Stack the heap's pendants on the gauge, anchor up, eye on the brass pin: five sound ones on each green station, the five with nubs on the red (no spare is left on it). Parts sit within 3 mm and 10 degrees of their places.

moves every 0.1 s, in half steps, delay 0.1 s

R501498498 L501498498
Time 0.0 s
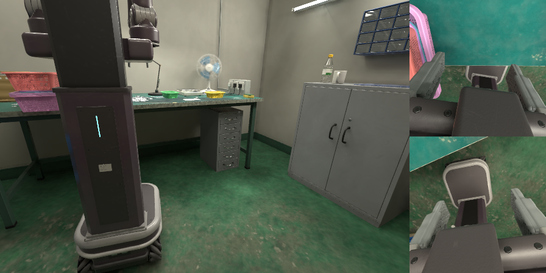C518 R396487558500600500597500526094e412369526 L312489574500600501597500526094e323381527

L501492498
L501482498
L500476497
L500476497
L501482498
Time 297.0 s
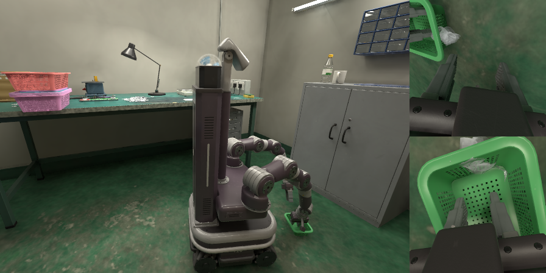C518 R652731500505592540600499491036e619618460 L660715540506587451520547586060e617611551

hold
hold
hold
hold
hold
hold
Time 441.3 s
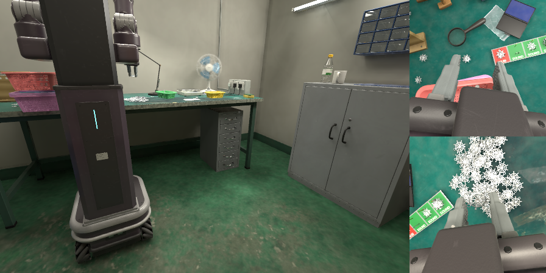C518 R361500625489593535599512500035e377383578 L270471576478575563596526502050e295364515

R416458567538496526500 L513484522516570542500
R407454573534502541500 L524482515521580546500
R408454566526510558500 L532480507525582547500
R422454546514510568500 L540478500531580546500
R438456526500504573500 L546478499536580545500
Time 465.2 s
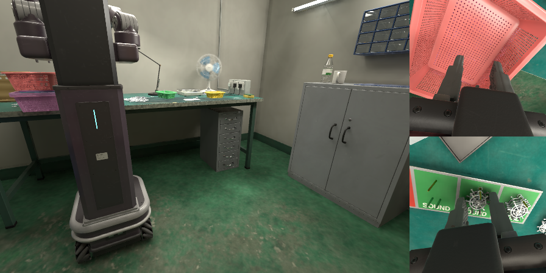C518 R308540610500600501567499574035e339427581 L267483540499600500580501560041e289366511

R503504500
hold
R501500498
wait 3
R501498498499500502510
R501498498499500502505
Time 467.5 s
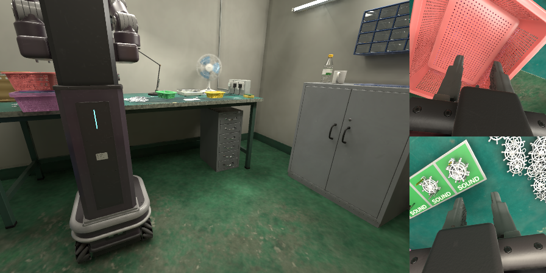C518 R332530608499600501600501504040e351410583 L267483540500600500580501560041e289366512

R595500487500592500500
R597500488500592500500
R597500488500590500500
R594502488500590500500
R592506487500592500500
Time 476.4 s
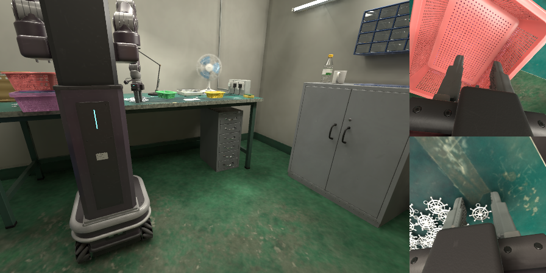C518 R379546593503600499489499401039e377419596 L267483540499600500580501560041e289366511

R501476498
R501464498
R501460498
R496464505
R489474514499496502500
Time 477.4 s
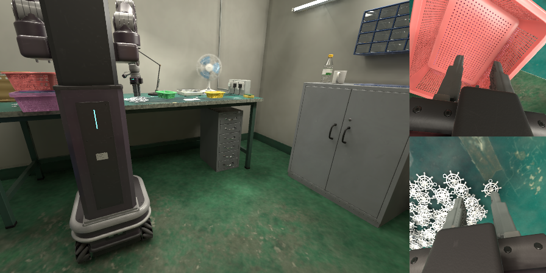C518 R375535601502600498496498400039e375409598 L267483541499600500580501560041e289366511

R493498512
Re499500502 Le495496506
hold
hold
hold
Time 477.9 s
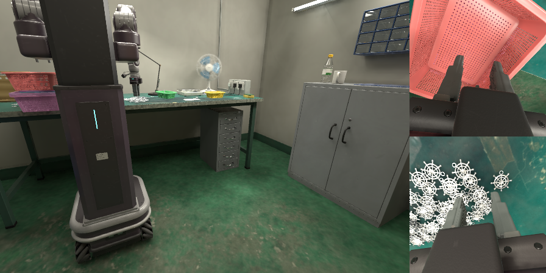C518 R372535605502600498500498400039e373409600 L267483540499600500580501560041e289366512

R488500513499498504500 L501498498
R469502531498494509500
R444502558498488513500
R427500580498484516500
R430498585496482512500
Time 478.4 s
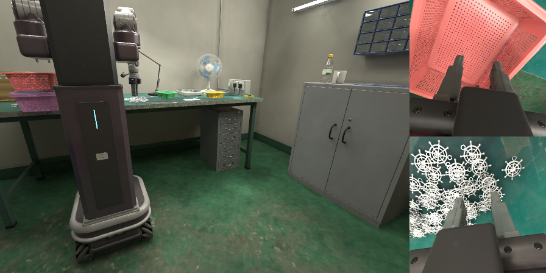C518 R366536612496600496505496400039e372410601 L267483540499600500580501560041e289366512

R440498582497480508500
R455498579498482499500
R469500574500484493500
R484506568501486488500
R494512558504490485500
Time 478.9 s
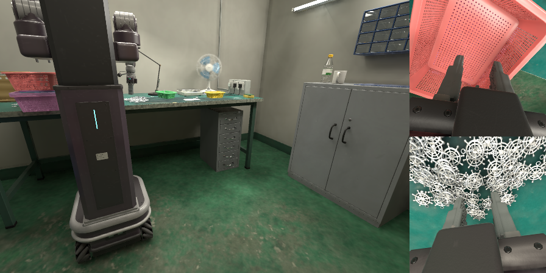C518 R351536633494600492521493403039e367421602 L267483540499600500580501560041e289366512

R500508540504494488500
R502500524505496494500
R501496508
R499496502501500498500
R500498500
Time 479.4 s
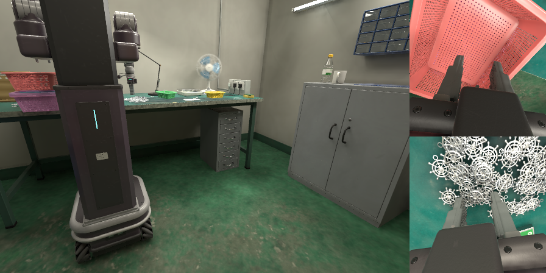C518 R350538643503600494526493404039e365429603 L267483540499600500580501560041e289366512

hold
hold
R500500500494500498500
R500502500491500496500
R500504500492500497500
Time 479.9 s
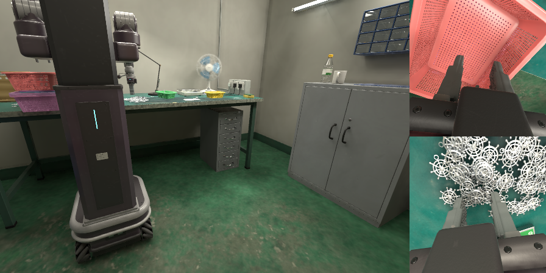C518 R350538644505600492526491404039e365431603 L267483540499600500580501560041e289366512

R501506498
R501508498
R501508498
R500506497
R500506497
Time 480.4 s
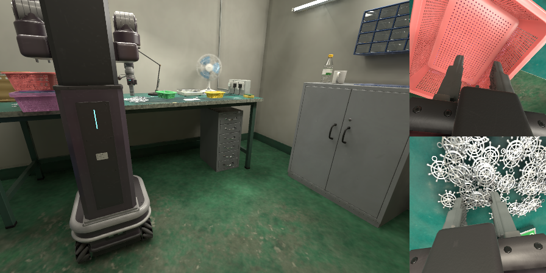C518 R350540644506599489526487404039e365436603 L267483540499600500580501560041e289366512

R501508498
R501508498
R501506498
R501504498
R501502498
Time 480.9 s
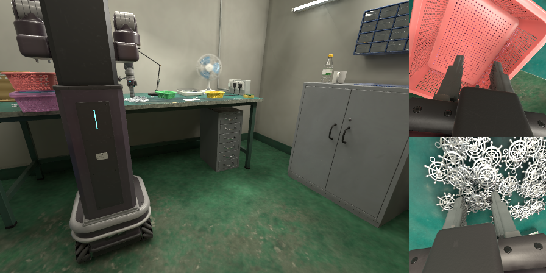C518 R350542644506599489526487404039e365438603 L267483540499600500580501560041e289366512

hold
R500500500
hold
hold
hold
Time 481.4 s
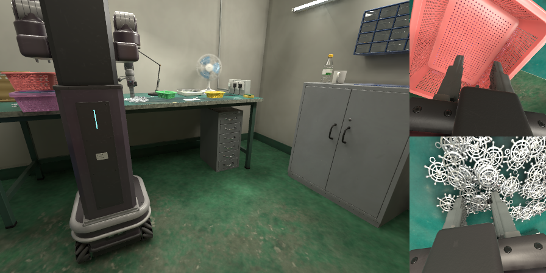C518 R350543644506599489526487404039e365439603 L267483540499600500580501560041e289366512

R501498496500500500490
hold
R501498498
hold
R501496498500500500494
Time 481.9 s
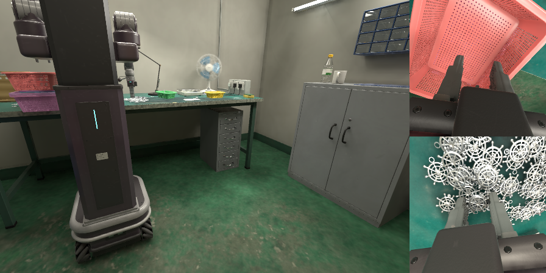C518 R350543644506599489526487404035e365439603 L267483540499600500580501560041e289366512

R501492498
R501482498
R501468498
R500460497
R500456497
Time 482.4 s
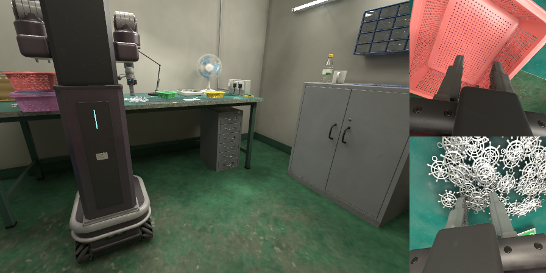C518 R350538644506599489526488404035e365435603 L267483541499600500580501560041e289366512

R501462498
R501472498
R501484498
hold
hold
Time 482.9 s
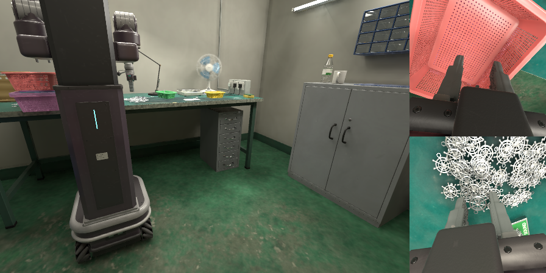C518 R350531644506599489526487404035e365428603 L267483540499600500580501560041e289366512

hold
R499476494 L505490514509506504509
R496448492504496501500 L507478533520514513500
R490406487515488506500 L513462565541522526500
R482378484525480514500 L515450589556524535500
R483400482523482513500 L509458574547518528500
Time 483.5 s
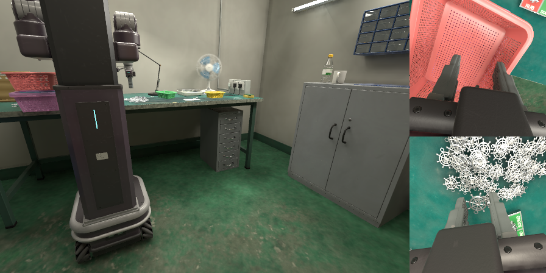C518 R348521643504600494530493405035e365414600 L268479549490598516585500553050e295363508

R485444484518488509500 L501476548526510515500
R484470488515490506500 L497486540517506508500
R486472489515490506500 L498490539515504506500
R488468486515492506500 L500490533515504506500
R488468483517492508500 L497486528514504508500
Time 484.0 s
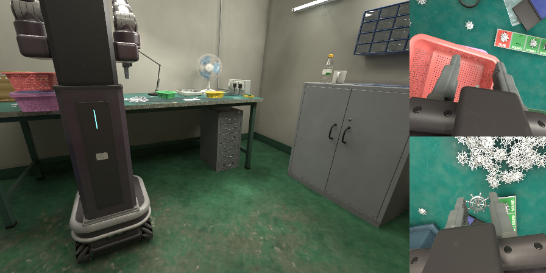C518 R344504639495599513542514410035e365394591 L268472564477588542590502544050e299363506

R488470483517490508500e498482489 L498486529514504508500e522540461
R488470486515490506500 L500488533515506506500
R485466484517492508500 L502486534518506506500
R476462482523490513500 L500482540524510505500
R473462482529490515500 L501480546528514503500
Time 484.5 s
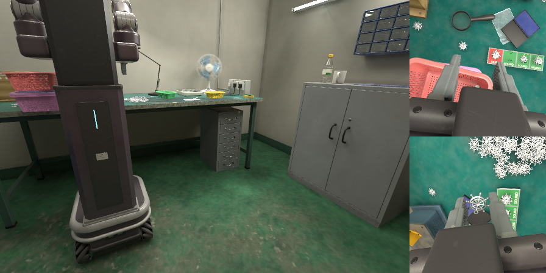C518 R340496635486595528547531417035e366384584 L267469572474579555591502540050e301368502

R471458478531490516500 L503478545528516503500e481498525
R467454475531488519500e501472463 L504476541528516503500e479496531
R461452478530486523500 L508472536533520500500e473498529
R442444491534472538500 L530466517540534487500e462502517
R424430498536458555500 L555456497545548474500
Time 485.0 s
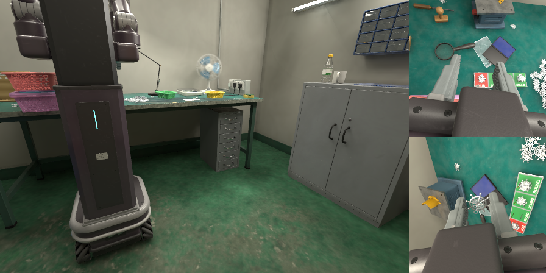C518 R332485630468580550548560435035e366376574 L268463584482562577597496526050e296368508

R428430476523444565500 L575458487543562467500
R446434449510434566500 L580460490539570469500
R466438416501426558500 L573462503537574478500
R477438395499420552500 L560468513540574487500
R479438391505418546500 L555474517543574493500
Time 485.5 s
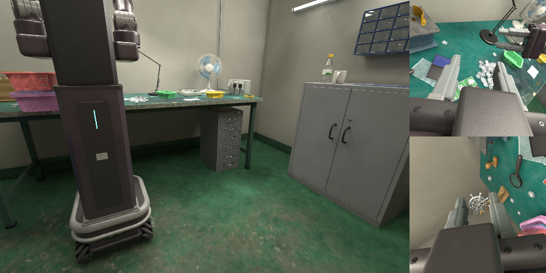C518 R316467620413539530530590469035e374379582 L285453584541528587591475466050e281374513

R477440402512418544500 L554480515545572497500
R478444420518426539500 L558486513541564499500
R480450437522438534500 L558492513533552500500
R484462455518458526500 L550494513522534501500
R489474472511474518500 L538498509510518503500
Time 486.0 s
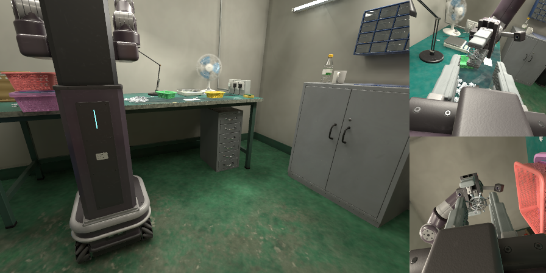C518 R309451596406505466508600494035e374386588 L300448589586502552552495415050e273389531

R496486485 L520498503504508501500
L506498499
L501498498
hold
hold
hold
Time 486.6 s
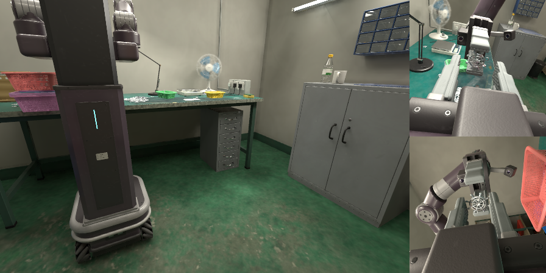C518 R308448592410499456500600499035e372387589 L305448591590500544544500410050e274391534

L503498500
L506500499
L509500502
L510500503
L510498503
L512498501
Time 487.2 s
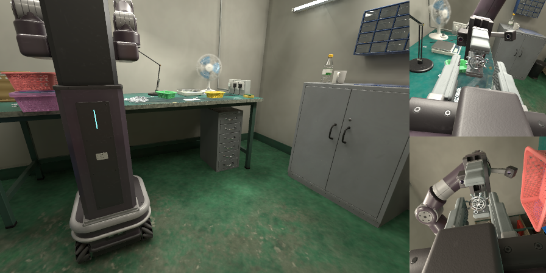C518 R308448592410500456500600499035e372387589 L307448592590500544544500410050e275391535

L512498501
L510500503
L508500503
L504498501
hold
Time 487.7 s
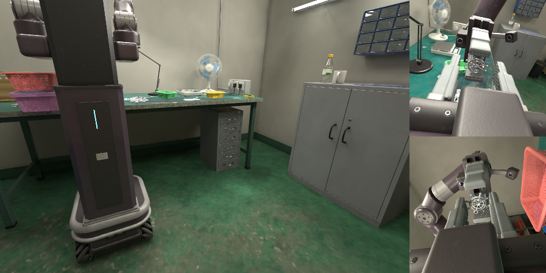C518 R308448592410500456500600499035e372387589 L309448593590500544544500410050e277391536

hold
L502498497500500500480
hold
hold
R500498500502500501500
L500498497500500500494
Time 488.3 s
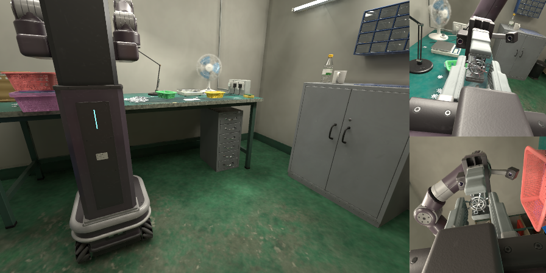C518 R308448592410500456500600499035e372387589 L310448593590500544544500410035e277391536

hold
hold
R501498498500500500516 L502498497
hold
hold
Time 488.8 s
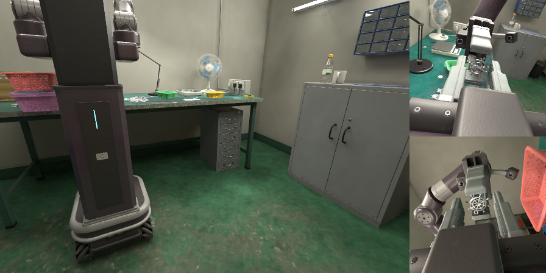C518 R308448592410499455500600499051e372387589 L310448593590500544544500410035e277391536

hold
L500500497
R512498504498504499500 L489504494497496500500
R529500515497512498500 L473510492492490497500
R551516536500532490500 L470524500470478490500
R568538562507556480500 L478542513442462484500
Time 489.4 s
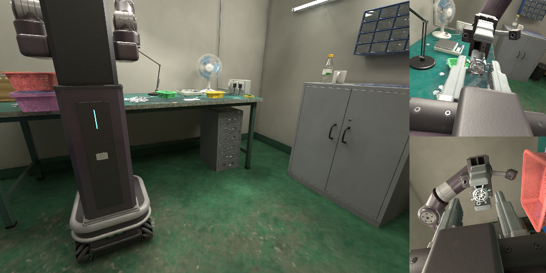C518 R312449595407500462501600498051e374387589 L306450592587501549549494413035e275391535

R570550590523566473500 L482550527430450480500
R557556613538566466500 L479548537429444478500
R539556630547560461500 L472544547434438478500
R530552639553554457500 L465544553439430478500
R525550627554546448500 L469546551443426479500
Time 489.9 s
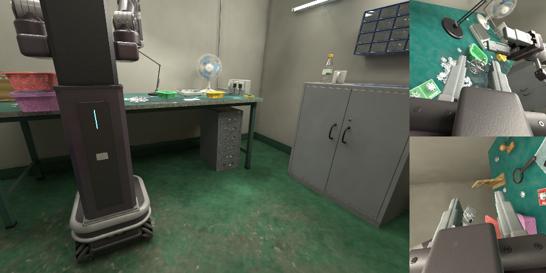C518 R327462624406528522532593519051e385382588 L299463602556524579573440466035e279387533

R520550606552540441500 L477546547446422482500
R522548570544530433500 L488544529449422481500
R527548538535522424500 L498544506449422479500
R537548501523510420500 L503548480444426478500
R550550470508500420500 L505552456439434478500
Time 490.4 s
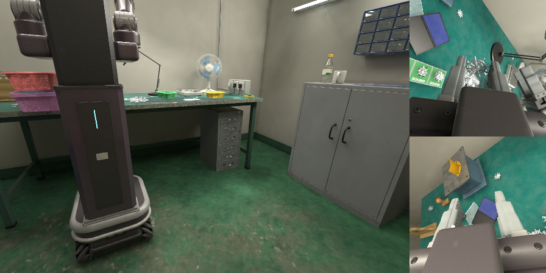C518 R333476645443555561582546535051e376381585 L295476611506559580552429548035e296380534

R543538463499498439500 L509540459452456484500
R527522471494498468500 L510524477470482493500
R517512480492500484500 L503514492482496497500
R514508485493500490500 L502510497487500498500
R514508485493500490500 L502510494487500498500
